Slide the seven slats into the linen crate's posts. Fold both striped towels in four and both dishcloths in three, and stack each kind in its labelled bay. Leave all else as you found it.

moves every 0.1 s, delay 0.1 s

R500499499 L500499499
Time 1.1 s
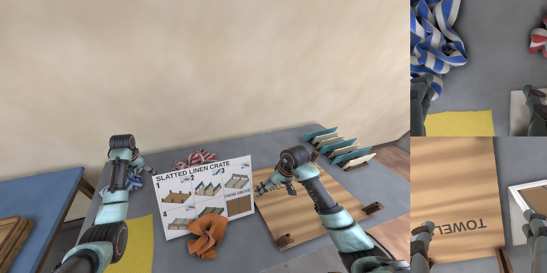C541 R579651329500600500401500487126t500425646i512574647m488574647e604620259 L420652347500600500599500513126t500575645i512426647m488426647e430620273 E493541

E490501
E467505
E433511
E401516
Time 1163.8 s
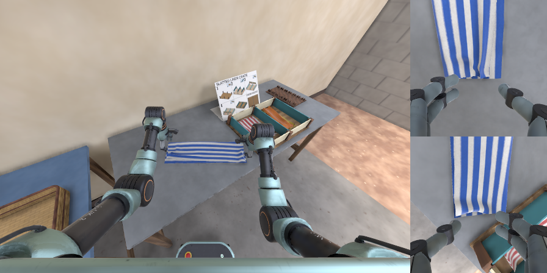C548 R556655367497594535491465593055t500463646i512535646m488535647e558626270 L446655373500600508490508401060t500539645i512462646m488462647e444611290 E500548

R493492510497483495500 L506492502503517502500
R492491510496482495500 L507492502503519502500
R492491509496482494500 L507492503503519502500
R492492509496482494500 L508492502503519502500
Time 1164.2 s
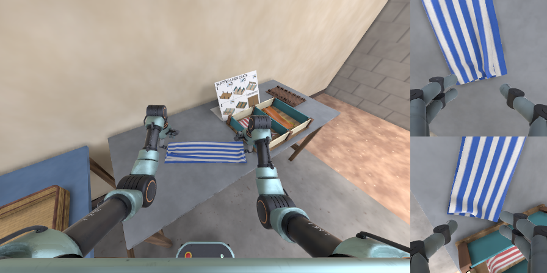C548 R553652371496596529466471589062t500460646i512539646m488538647e557621277 L449652375500599513465512407062t500540645i512461646m488461647e446611290 E500548

R493492509496482495500 L507492502503519502500
R493491508496482495500 L507492502503519502500
R493491507496482495500 L507492502503518502500
R493492507497481495500 L508492502502518502500
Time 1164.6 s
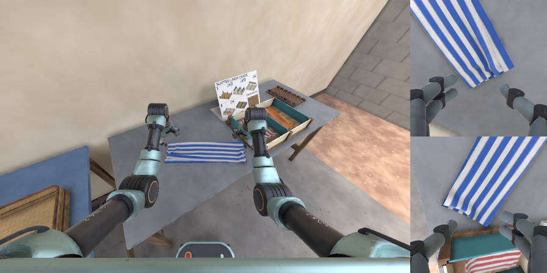C548 R550649375497597522441480578062t500460646i512539646m488539647e554616285 L452649376501599517440514421062t500540645i512461646m488461647e448611289 E500548

R494492506497482495500 L507493502502518503500
R494492504498482496500 L507492503501519503500
R493491504499481497500 L508492503500519503500
R492492503500480497500 L509491502499519502500
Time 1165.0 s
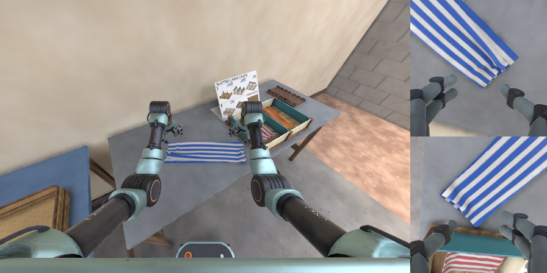C548 R547646377498598518421487560062t500460646i512539646m488539647e552611290 L455646378502598518420513441062t500540645i512461646m488461647e450611290 E500548

R492492503500481497500 L508492501499519502500
R492492502500481497500 L508492502500519503500
R492491502499481497500 L508491502500520503500
R492492501499481498500 L508492502499519503500
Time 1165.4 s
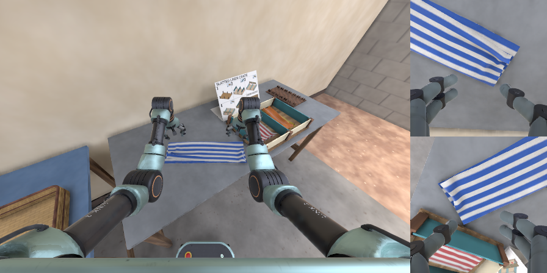C548 R544643379497599517407491535062t500460646i512539646m488539647e550608293 L459642379503598517407509465062t500540645i512461646m488461647e452608292 E500548

R491492501500481498500 L508492502499519503500
R491492501500481497500 L509492502500519503500
R491492500500481497500 L509492501500519503500
R492492500499481497500 L508492501500519502500
